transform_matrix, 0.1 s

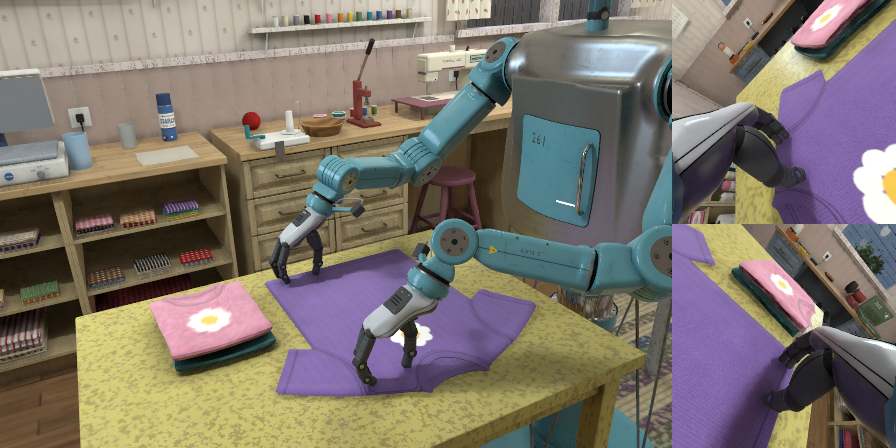R 622 -183 21, 0 0 -100, 100 5 0, 51, tips 15 14 124, 21 80 125, 4 80 125. L 604 176 21, 0 0 -100, -100 -5 0, 52, tips 15 -14 124, 21 -80 125, 4 -80 125. Base. Camera 921 783 547, -34 -86 -38, -92 39 -5
right matrix: -0.047 0.999 0.003 0.622 0.999 0.047 0.001 -0.183 0.001 0.003 -1.000 0.021; gripper: 0.051; thumb: 0.015 0.014 0.124; index: 0.021 0.080 0.125; middle: 0.004 0.080 0.125
left matrix: 0.046 -0.999 0.001 0.604 -0.999 -0.046 0.002 0.176 -0.002 -0.001 -1.000 0.021; gripper: 0.052; thumb: 0.015 -0.014 0.124; index: 0.021 -0.080 0.125; middle: 0.004 -0.080 0.125
base: 0.000 0.000 0.000

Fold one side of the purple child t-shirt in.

right matrix: -0.047 0.999 0.004 0.622 0.999 0.047 0.001 -0.183 0.001 0.004 -1.000 0.020; gripper: 0.052; thumb: 0.015 0.013 0.124
left matrix: 0.046 -0.999 0.001 0.604 -0.999 -0.046 0.003 0.175 -0.003 -0.001 -1.000 0.020; thumb: 0.015 -0.013 0.124
